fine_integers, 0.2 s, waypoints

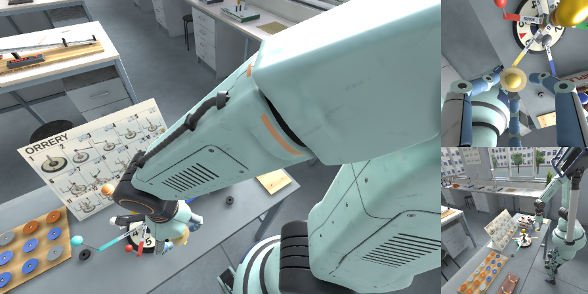R 207 187 1037, 1 0 -100, 57 -82 0, 58, tips 0 -37 147, 32 18 147, -32 18 147. Base. Camera 35 169 1540, 52 -35 -78, -55 -84 0
20748,18701,103716,-29969,-9412,-109,5793,0,-3735,14654,3187,1833,14686,-3198,1817,14672,0,0,0

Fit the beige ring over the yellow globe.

24021,10821,109127,-31028,-4853,-49,7926,0,-4821,14652,4110,2388,14685,-4122,2371,14670,20,-15,2
